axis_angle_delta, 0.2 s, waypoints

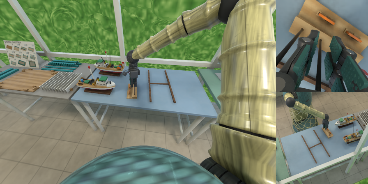R 724 -72 910, 2 3 -100, 100 10 2, 22. Base. Camera 131 -14 1408, 70 -12 -71, -16 -99 0

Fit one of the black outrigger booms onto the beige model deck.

position: 0.0 0.0 0.1; rotation: 0.48 -0.86 -0.18 0.1
base: 0.0 0.0 0.0
